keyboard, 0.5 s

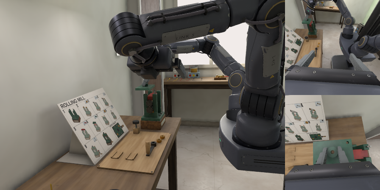R 6 183 1275, -49 86 15, 28 0 96, 32. L 57 70 657, 39 47 79, 90 -2 -43, 110. Base. Camera 459, -1 19 98, 100 5 0

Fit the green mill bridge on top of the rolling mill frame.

R> d39 f3 w75 x10 L> w1
